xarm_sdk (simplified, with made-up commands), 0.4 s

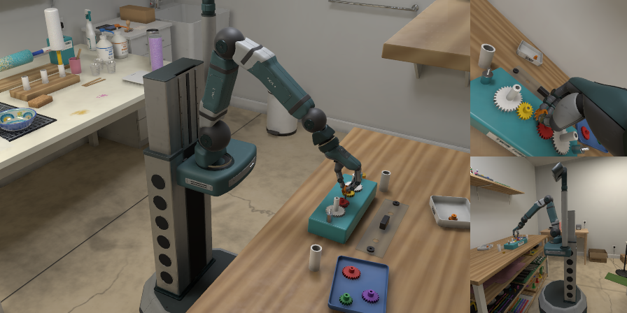R 543 -3 108, 3 2 -100, 100 -6 3, 5, tips 16 35 124, 24 56 125, 7 55 125. Base. Camera 862 -1313 925, -42 77 -48, 88 48 0
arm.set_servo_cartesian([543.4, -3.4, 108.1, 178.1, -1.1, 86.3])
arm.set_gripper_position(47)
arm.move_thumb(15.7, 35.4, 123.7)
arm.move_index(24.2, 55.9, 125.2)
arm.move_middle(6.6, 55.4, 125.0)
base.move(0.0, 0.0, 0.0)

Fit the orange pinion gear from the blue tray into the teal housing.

arm.set_servo_cartesian([543.5, -3.2, 104.6, 177.2, -0.5, 86.9])
arm.set_gripper_position(0)
arm.move_thumb(16.4, 46.4, 120.0)
arm.move_index(22.5, 50.0, 122.9)
arm.move_middle(6.2, 50.2, 122.7)
